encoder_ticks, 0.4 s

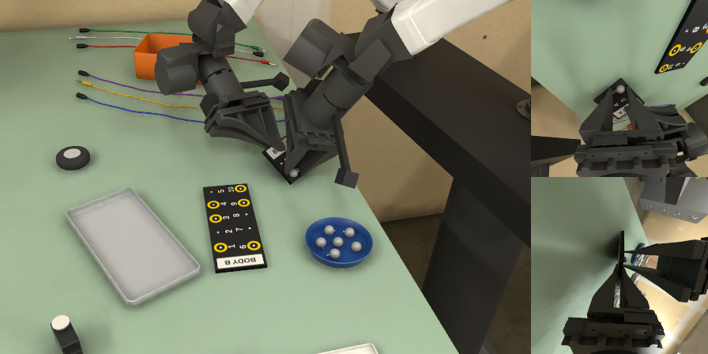R joints 12 53 74 50 30 -6, 449 -68 34, -16 86 -49, -25 45 86, 5. L joints 40 33 96 22 79 -54, 440 -12 25, 25 -45 -86, 95 -4 30, 26. Camera 777 644 563, -32 -73 -60, -93 38 3
2185,2655,2885,2618,2385,1980,5,2500,2426,3137,2296,2947,1432,26

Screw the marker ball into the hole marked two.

2185,2655,2885,2618,2385,1980,0,2454,2465,3061,2341,2931,1928,26
